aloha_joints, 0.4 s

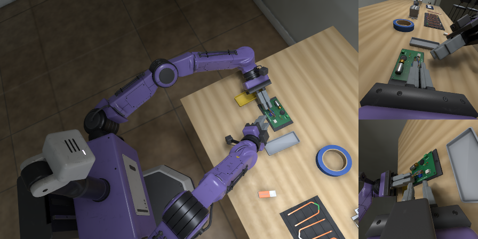R joints 134 -17 21 90 157 -24 -105, 639 92 49, 67 57 -47, 11 -71 -70, 24. L joints 101 22 33 41 54 -86 97, 683 152 38, 10 -90 -42, -99 -11 -1, 7. Torso joints 590. Camera 375 -191 1025, -4 39 -92, 94 -31 -17
[1.765, 0.382, 0.576, 0.723, 0.950, -1.499, 1.701, 0.07, 2.334, -0.292, 0.373, 1.562, 2.743, -0.418, -1.830, 0.25, 0.590]

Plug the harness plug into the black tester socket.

[1.762, 0.377, 0.578, 0.712, 0.950, -1.518, 1.720, 0.23, 2.334, -0.292, 0.373, 1.562, 2.743, -0.418, -1.829, 0.25, 0.590]
